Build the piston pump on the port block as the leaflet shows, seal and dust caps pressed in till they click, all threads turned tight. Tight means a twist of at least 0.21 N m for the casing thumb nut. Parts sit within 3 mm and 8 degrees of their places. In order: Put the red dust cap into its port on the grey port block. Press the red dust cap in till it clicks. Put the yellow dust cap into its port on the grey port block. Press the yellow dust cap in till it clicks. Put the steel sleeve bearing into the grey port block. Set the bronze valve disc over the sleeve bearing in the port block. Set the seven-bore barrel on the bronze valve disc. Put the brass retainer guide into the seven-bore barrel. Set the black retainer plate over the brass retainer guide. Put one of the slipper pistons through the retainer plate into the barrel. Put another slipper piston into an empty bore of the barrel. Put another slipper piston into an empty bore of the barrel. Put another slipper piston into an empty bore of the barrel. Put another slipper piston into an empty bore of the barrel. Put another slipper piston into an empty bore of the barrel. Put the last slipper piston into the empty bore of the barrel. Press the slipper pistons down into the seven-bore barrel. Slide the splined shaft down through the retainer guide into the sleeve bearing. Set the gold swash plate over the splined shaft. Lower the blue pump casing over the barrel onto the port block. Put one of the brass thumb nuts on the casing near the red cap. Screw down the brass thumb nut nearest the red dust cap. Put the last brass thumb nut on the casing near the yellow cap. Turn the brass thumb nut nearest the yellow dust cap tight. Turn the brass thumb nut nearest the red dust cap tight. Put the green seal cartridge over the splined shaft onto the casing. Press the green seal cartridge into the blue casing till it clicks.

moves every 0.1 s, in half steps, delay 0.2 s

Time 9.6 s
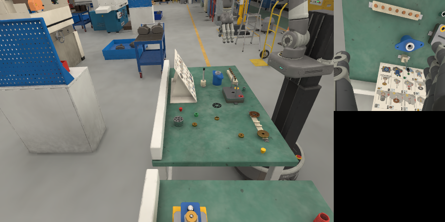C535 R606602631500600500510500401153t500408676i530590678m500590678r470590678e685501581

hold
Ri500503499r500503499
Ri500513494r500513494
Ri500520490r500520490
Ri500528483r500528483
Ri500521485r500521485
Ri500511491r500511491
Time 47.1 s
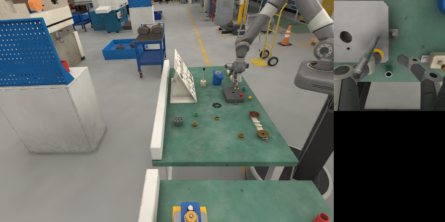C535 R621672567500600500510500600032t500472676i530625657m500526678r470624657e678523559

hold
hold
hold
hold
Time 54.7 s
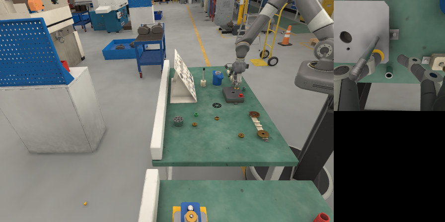C535 R621673567499600498509502600032t500472676i530625657m500526678r470624657e678524561

hold
hold
hold
hold
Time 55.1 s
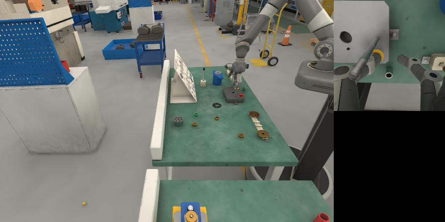C535 R621673567499600498509502600032t500472676i530625657m500526678r470624657e678524561

hold
R500510500t500491502m500504500
R500498500t500490502
R500474498504500498500t500490502
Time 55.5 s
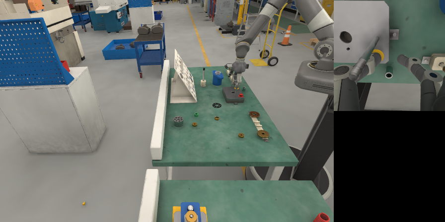C535 R621673567499600498509502600032t500471676i530625657m500526678r470624657e678524561

R502448498504494500500
R504424504504466502500t500502499e550462479
R506416508506436504500t500504499e564462483
R506426510508416504500t500505498
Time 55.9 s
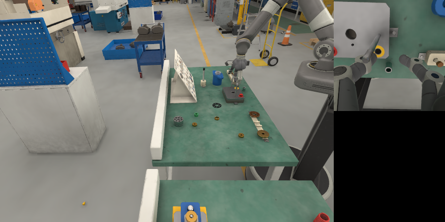C535 R621665567499600500504500600045t500462678i530625657m500530678r470624657e681520557

R506440508508406504500t500503499
R504450506510402504500
R506456508510402502500
R506458506512404500500e546488497
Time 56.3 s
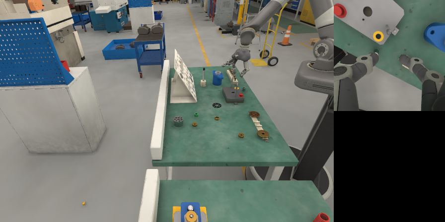C535 R622649569494600504443493582041t500467676i530625657m500530678r470624657e694512553

R504460506514404500500e546490497
R504460506516404500500e546490493
R506460506518404500500e546490491
R506458508520404498500e544492491
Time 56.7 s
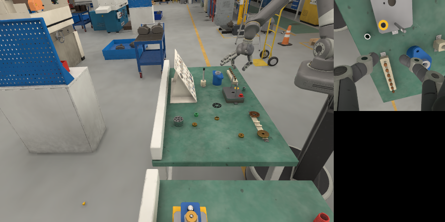C535 R623640571488599508403487520040t500467676i530625657m500530678r470624657e705509551

R506456508520404496500e546494493
R504452508522408494500e548498495
R504448508522414496500e550500499
R506450508514440496500e544500497
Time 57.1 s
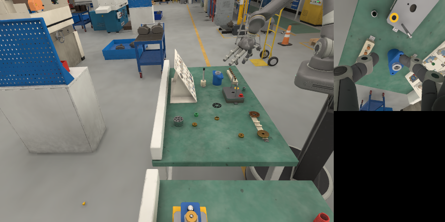C535 R624630572482598513415491448040t500467676i530625657m500530678r470624657e715507549

R506458508508468498500
R502476506504488498500
hold
R498500500
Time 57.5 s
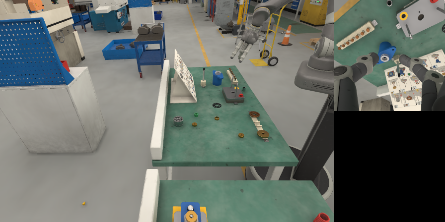C535 R625620574479597515441500419040t500467676i530625657m500530678r470624657e725507548

hold
hold
B500500495
B500500487
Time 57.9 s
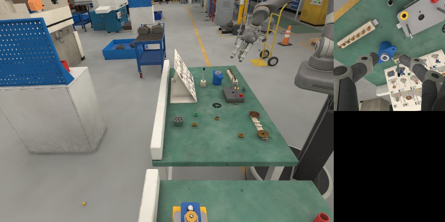C535 R625619574479597515441500419040t500467676i530625657m500530678r470624657e725506548

B500500478
B500500470
B500500461
R502500502 B500500453
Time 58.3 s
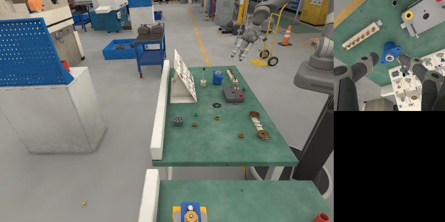C535 R628619579480597516437500422040t500467676i530625657m500530678r470624657e727506548

B500500447
B500500441
B500500435
B500500429
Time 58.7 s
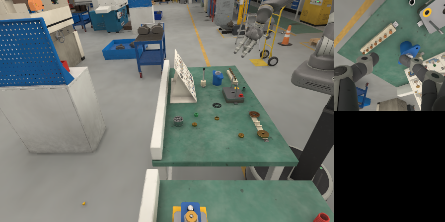C535 R642619593483597519426500432040t500467676i530625657m500530678r470624657e734506548

B500500425
R502500500 B500500422
B500500421
B500500420
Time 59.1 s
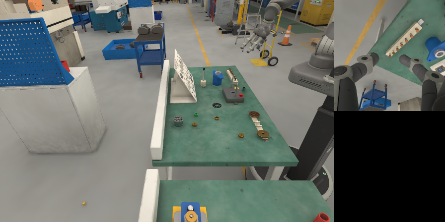C535 R665619610487597522413500450040t500467676i530625657m500530678r470624657e744507545

B501500419
B501500420
B500500421
R500500500 B500500425
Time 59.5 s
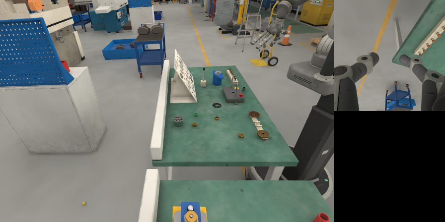C535 R695619622493597525404500473040t500467676i530625657m500530678r470624657e756507540

B500500428
B500500432
B500500438
B500500445
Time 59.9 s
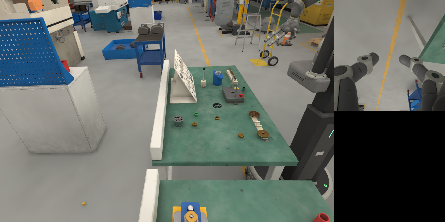C535 R724619627499597525400500495040t500467676i530625657m500530678r470624657e765507533

R498500500 B500500451
B500500459
B500500467
B500500475
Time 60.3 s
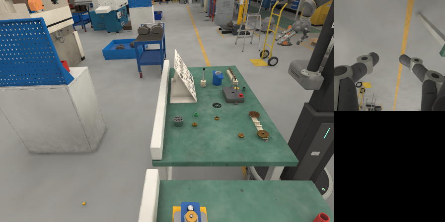C535 R745619626503597525401500512040t500467676i530625657m500530678r470624657e771507527

R498500500 B500500484
B500500493
R498500500 B503500499
B507500500
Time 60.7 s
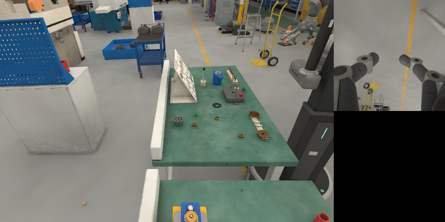C535 R753619625505597525402500518040t500467676i530625657m500530678r470624657e773507523

B513500500
B519500500
B524500500
B529500500
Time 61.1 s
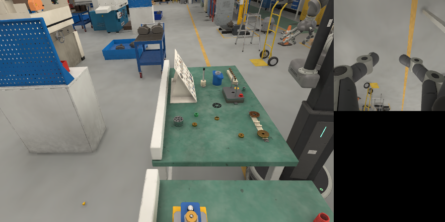C535 R754619629505597525402500518040t500467676i530625657m500530678r470624657e773506526

B535500499
B540500499
B544500500
B549500500
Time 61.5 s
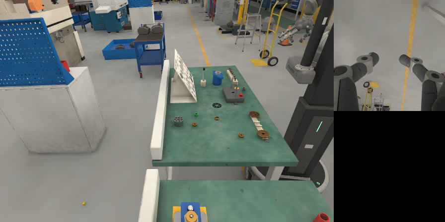C535 R756619642505597525402500518040t500467676i530625657m500530678r470624657e775506539

B554500500
B557500500
B560500500
B563500500
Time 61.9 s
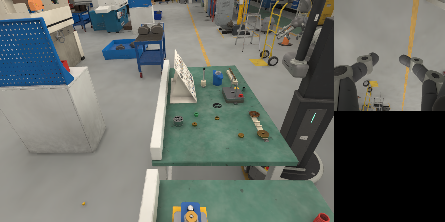C535 R760619664505597525402500518040t500467676i530625657m500530678r470624657e779506559

B566500500
B569500500
B571500500
B571500500
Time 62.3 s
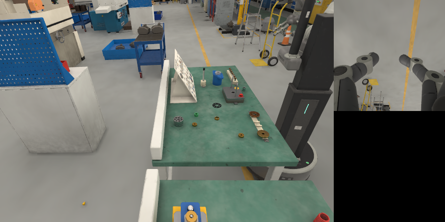C535 R766619692505597525402500518040t500467676i530625657m500530678r470624657e784506587

B572500500
B573500500
B573500500
B573500500
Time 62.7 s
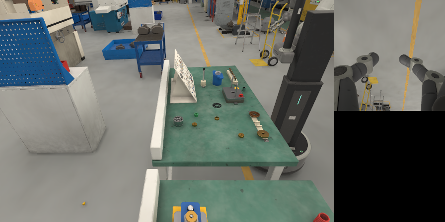C535 R771619723505597525402500518040t500467676i530625657m500530678r470624657e790506618

B572500500
B570500500
B568500501
B566500501
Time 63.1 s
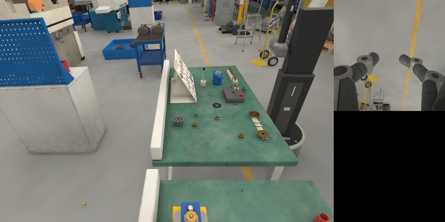C535 R777620755505597525402500518040t500467676i530625657m500530678r470624657e796506649

B563500500
B560500500
B557500500
B553500500
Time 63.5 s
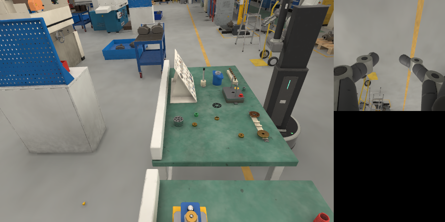C535 R782620783505597525402500518040t500467676i530625657m500530678r470624657e801506678

B549500500
B544500500
B540500500
B535500500
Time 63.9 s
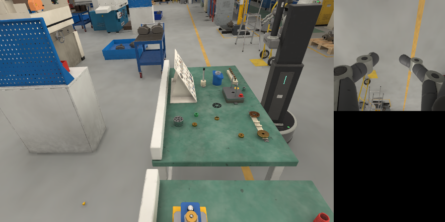C535 R786620806505597525402500518040t500467676i530625657m500530678r470624657e805506701

B529500500
B524500500
B518500500
B513500500
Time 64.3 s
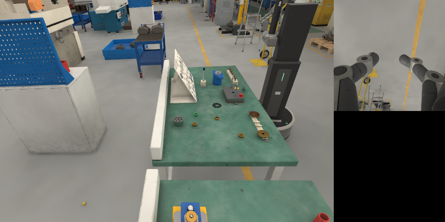C535 R789620820505597525402500518040t500467676i530625657m500530678r470624657e808506717

B507500500
B503500501
B503500505
B508500512
